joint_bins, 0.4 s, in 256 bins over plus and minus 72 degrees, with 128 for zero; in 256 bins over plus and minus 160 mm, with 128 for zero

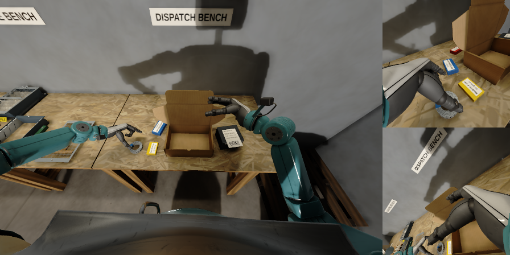R joints 12 17 -14 125 47 -55 81, 451 -50 331, 13 99 -10, 95 -15 -27, 96, tips 15 -12 123, 21 106 124, 4 106 125. L joints 46 64 -76 80 130 -27 -26, 456 314 84, -11 -53 -84, -98 22 0, 62, tips 15 6 125, 15 -100 126, 6 -44 74. Torso joints 492. Base. Head 2 51. Camera 98 3 643, 63 3 -78, 4 -100 0

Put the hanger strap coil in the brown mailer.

128 128 128 128 128 128 128 255 128 128 128 128 128 128 128 128 128 120 123 136 114 136 119 111 165 128 128 128 128 128 128 128 128 128 128 128 128 128 128 128
